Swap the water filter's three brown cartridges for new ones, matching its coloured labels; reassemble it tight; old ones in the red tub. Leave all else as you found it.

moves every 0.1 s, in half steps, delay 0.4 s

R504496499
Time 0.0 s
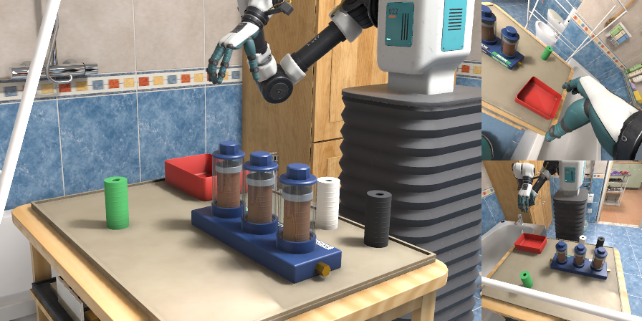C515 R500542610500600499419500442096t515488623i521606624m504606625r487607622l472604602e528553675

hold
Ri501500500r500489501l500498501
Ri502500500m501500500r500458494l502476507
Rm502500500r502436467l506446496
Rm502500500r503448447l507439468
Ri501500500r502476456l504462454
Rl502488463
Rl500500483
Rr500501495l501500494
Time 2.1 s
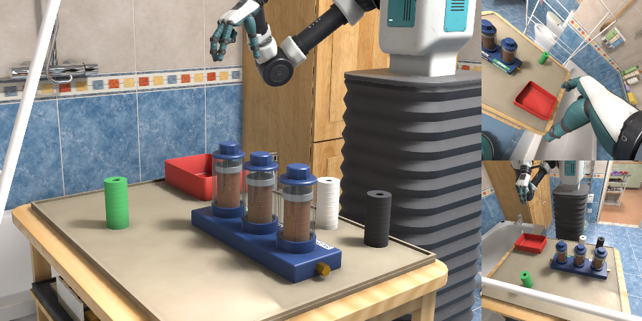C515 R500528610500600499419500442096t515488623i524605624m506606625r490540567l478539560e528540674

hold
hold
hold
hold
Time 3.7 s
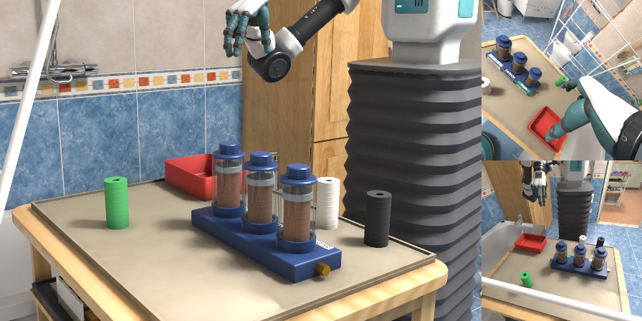C515 R509523570500600500435500424096t515488623i524605624m506606625r490540567l478539560e522534640

B509511542
B507508530
B504504516
hold
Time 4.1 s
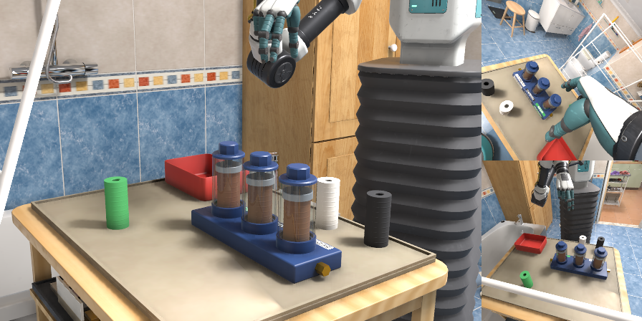C515 R527523535500600500454500411096t515488623i524605624m506606625r490540567l478539560e523534605

hold
hold
hold
hold
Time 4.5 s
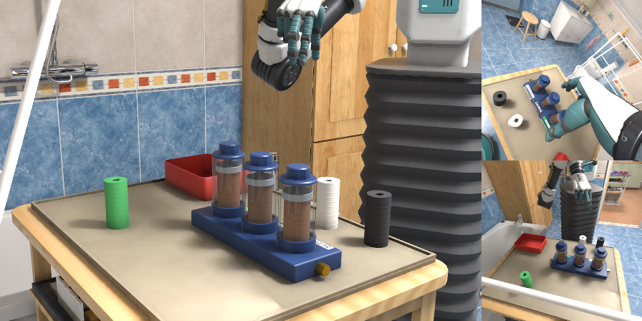C515 R534523525500600500461500408096t515488623i524605624m506606625r490540567l478539560e524533597

hold
R504498499
R503498497498502499500
R505500495495504495500
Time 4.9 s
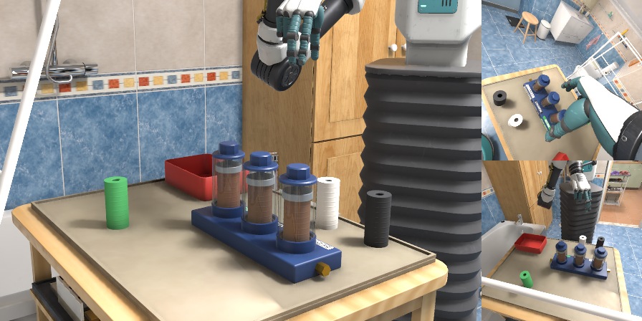C515 R534523526500600500461500408096t515488623i524605624m506606625r490540567l478539560e525534596

R510504489492506494500
R513506484489508490500
R515506480489508488500
R516506475486510485500
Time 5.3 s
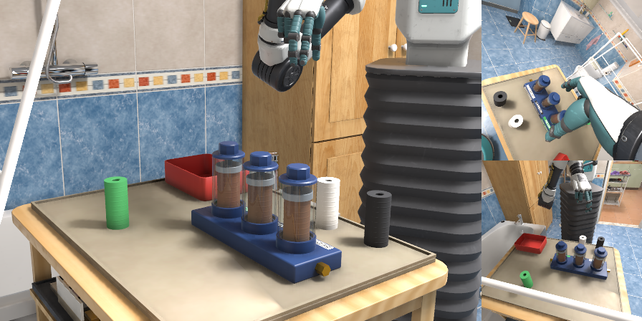C515 R534523525501600499460499408096t515488623i524605624m506606625r490540567l478539560e525534597

R517508471483512484500
R521510470481514480500
R523508467478516477500
R525508467477518473500
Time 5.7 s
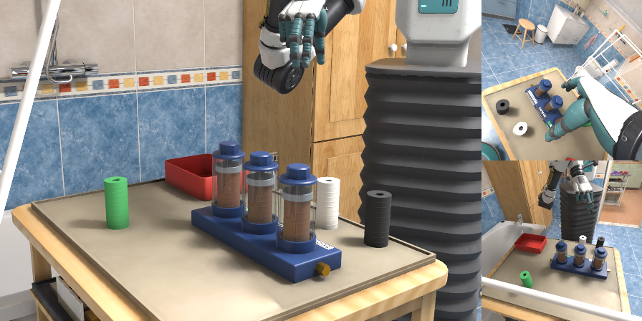C515 R536524521508599491456496411096t515488623i524605624m506606625r490540567l478539560e527536598

R526506464476518469500
R529502462473518466500
R529498462470518462500
R529492462469520458500
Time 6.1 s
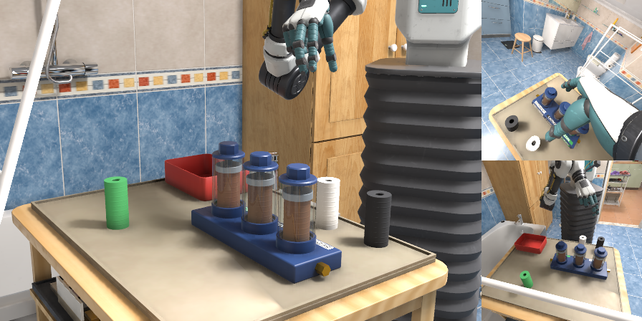C515 R540527514521595476446491416096t515488623i524605624m506606625r490540567l478539560e531541600

R530486463467520453500
R530478465466518449500
R527470468465518445500
R526460471462518440500
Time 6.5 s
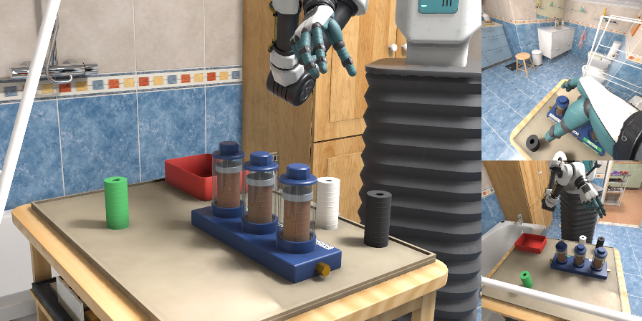C515 R546527506539581456433491426096t515488623i524605624m506606625r490540567l478539560e536545604

R520450474461516436500
R515442480459512430500
R507434486457510426500
R499428494456510423500
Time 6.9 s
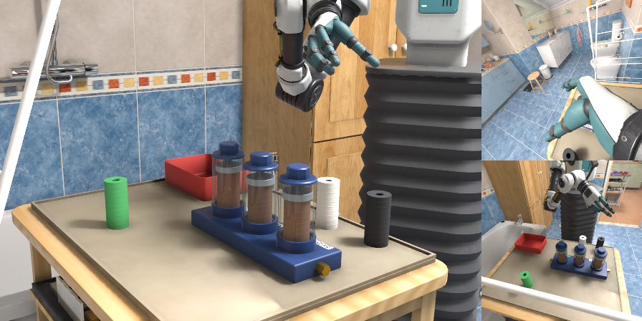C515 R552521498556550434423502437096t515488623i524605624m506606625r490540567l478539560e542550607

R488424501455508419500
R478426510454506415500
R465430517453502413500
R453434526451500411500
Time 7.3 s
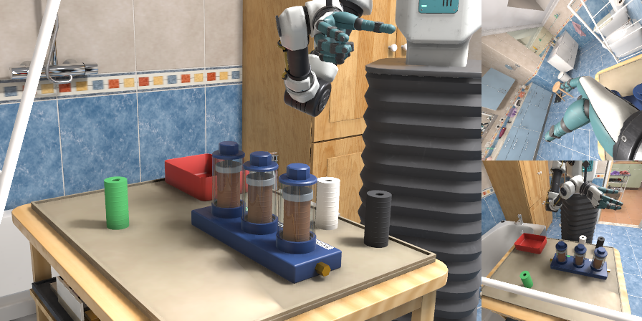C515 R555510494562506422423520440096t515488623i524605624m506606625r490540567l478539560e546552609

R442442533448500410500
R434454542448500410500
R426466548446498410500
R421478553442496411500
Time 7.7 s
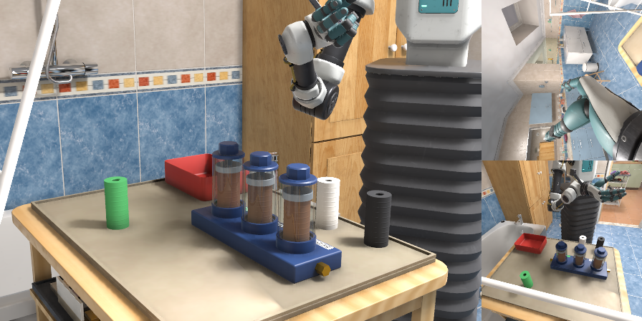C515 R549493495545448427439542433096t515488623i524605624m506606625r490540567l478539560e551554610

R416492559438496412500
R413502563435496415500
R411514564434496418500
R411526564432498418500
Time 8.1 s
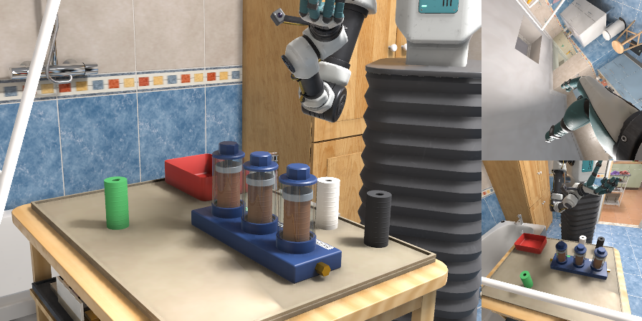C515 R534482504500411454468544416096t515488623i524605624m506606625r490540567l478539560e557556610

R412536562426500420500
R416546559424502422500
R420554551424504427500
R425562544422506429500
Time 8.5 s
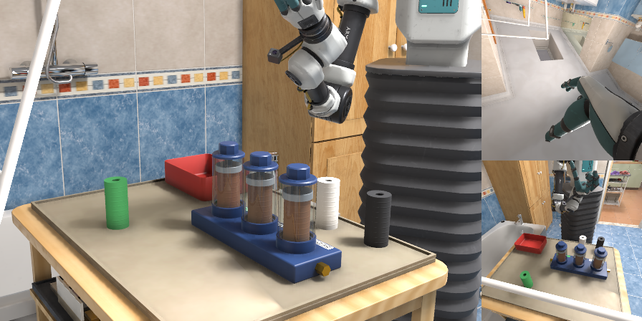C515 R511484520441419497491510401096t515488623i524605624m506606625r490540567l478539560e561558610

R435568535423508431500
R445574526423510431500
R459574517428514436500
R470574505433516439500
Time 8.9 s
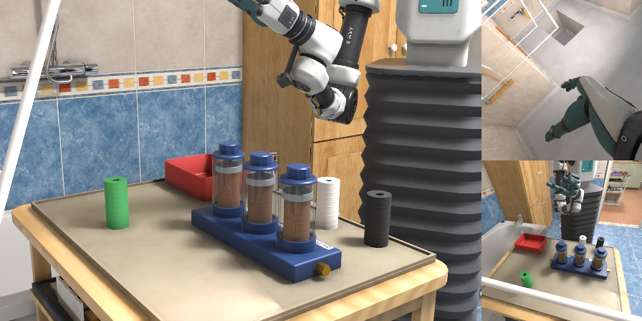C515 R492496533410467528484465408096t515488623i524605624m506606625r490540567l478539560e563557605

R481574497437518440500
R491570490442518443500
R502566485447520445500
R512560482454520448500
